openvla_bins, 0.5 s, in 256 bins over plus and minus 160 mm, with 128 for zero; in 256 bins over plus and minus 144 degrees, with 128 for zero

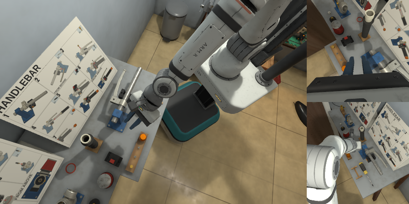R -85 77 606, -55 59 59, -64 -75 15, 21. Camera 745, 13 -38 -92

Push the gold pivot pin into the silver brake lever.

117 86 134 127 126 118 50
